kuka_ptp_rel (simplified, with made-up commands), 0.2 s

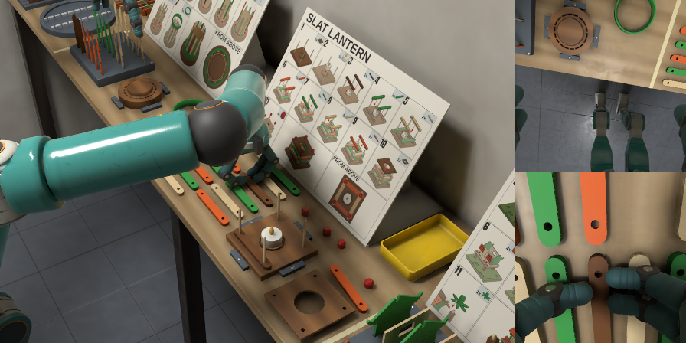R joints 121 63 -101 89 103 -70 55, 576 -206 4, 0 0 -100, 99 -12 0, 10, tips 0 -15 129, 12 13 131, -12 13 130. L joints 136 61 -75 91 -67 104 -27, 509 129 263, 0 0 -100, 0 -100 0, 126, tips 0 75 145, 12 -74 147, -12 -74 147. Torso joints 359. Base. Camera -110 -1078 953, 49 60 -64, 77 -63 0

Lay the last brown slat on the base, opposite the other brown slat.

R: PTP_REL {A1 0.25, A2 0.21, A3 0.12, A4 0.29, A5 0.08, A6 -0.28, A7 0.12}
R: GRIP(0.0)
R: SET_thumb({thumb_x 0.0, thumb_y 1.2, thumb_z -0.5})
R: SET_index({index_x 0.0, index_y -1.3, index_z -0.5})
